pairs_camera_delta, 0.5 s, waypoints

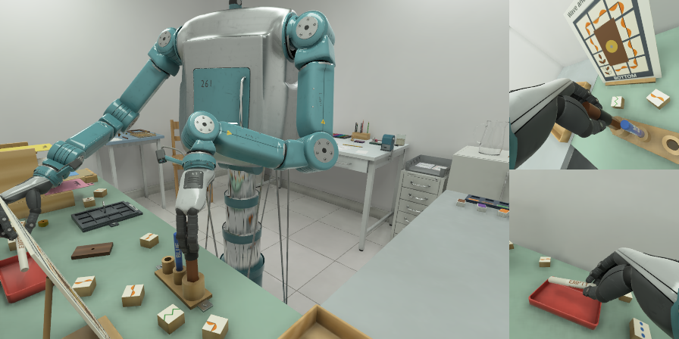R -532 144 646, 21 95 -23, -71 -1 -70, 8, tips 15 35 125, 21 57 126, 4 59 125. L -121 138 548, -1 96 28, -9 -28 96, 18, tips 14 -29 124, 24 -63 126, 6 -62 125. Base. Camera 417, 1 -96 -28

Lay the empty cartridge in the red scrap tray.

R: position x=+0 y=+0 z=+0 grip=-8 thumb thumb_x=+2 thumb_y=+11 thumb_z=-3 index index_x=-1 index_y=-9 index_z=-4 middle middle_x=+0 middle_y=-3 middle_z=-1 | L: position x=-1 y=+0 z=+1 rotation rx=-0.3 ry=+54.9 rz=+16.3 grip=-15 thumb thumb_x=+4 thumb_y=-28 thumb_z=-11 index index_x=-3 index_y=+18 index_z=-6 middle middle_x=+0 middle_y=+11 middle_z=-5 | base forward=+0 left=+0 turn_left=+0.0
